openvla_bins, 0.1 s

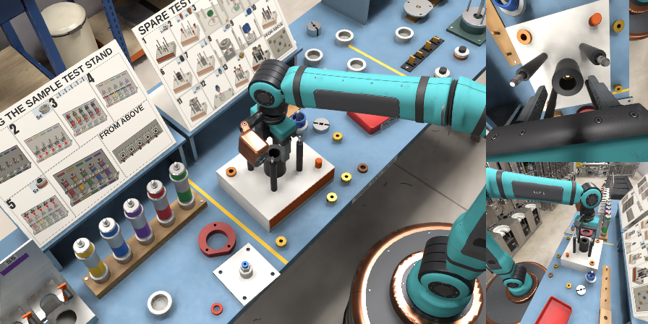R 77 -37 1345, 7 60 80, 65 58 -49, 72. Camera 1216, -7 -59 -80

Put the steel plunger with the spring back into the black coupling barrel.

130 113 121 128 128 128 82
